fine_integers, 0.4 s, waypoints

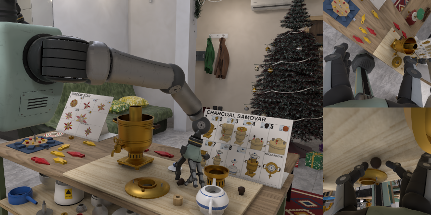R 559 -305 38, -36 15 -92, -40 -92 1, 41, tips 0 -31 145, 23 100 131, 0 28 147, -23 103 129. L 358 346 530, 43 -6 -90, 52 -80 30, 126, tips 0 76 145, 23 -74 147, 0 -74 147, -23 -74 147. Base. Camera -381 -818 536, 82 54 -19, 55 -83 1
55862,-30472,3762,-29472,6228,6051,4135,0,-3056,14504,2303,10049,13110,0,2849,14688,-2303,10258,12880,35758,34626,53000,27427,8895,5885,12610,0,7575,14485,2303,-7409,14653,0,-7409,14653,-2303,-7409,14653,0,0,0

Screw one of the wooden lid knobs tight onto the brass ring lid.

55898,-30433,3489,-29532,6236,5997,3884,0,-2856,14504,2303,10249,12910,0,2649,14688,-2303,10265,12871,35737,34631,53013,27427,8896,5903,12610,0,7576,14485,2303,-7409,14653,0,-7409,14653,-2303,-7409,14653,-17,-21,-1
